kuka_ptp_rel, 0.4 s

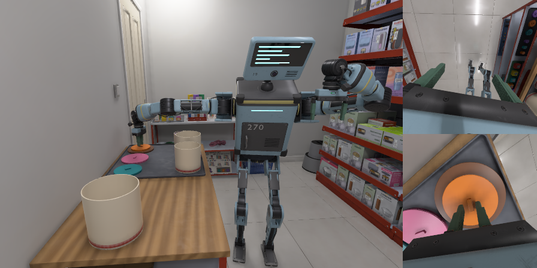R joints 127 67 101 59 75 74 154, 16 -834 51, -1 0 -100, -99 15 1, 27. L joints 131 46 -69 110 113 -115 72, 414 219 333, 0 0 -100, 0 -100 0, 110. Torso joints 412. Base. Camera 1422 -191 516, -96 -14 -26, -14 99 -1

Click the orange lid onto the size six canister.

R: PTP_REL {A1 -0.63, A2 0.41, A3 1.93, A4 -0.38, A5 -0.70, A6 -1.21, A7 0.11}
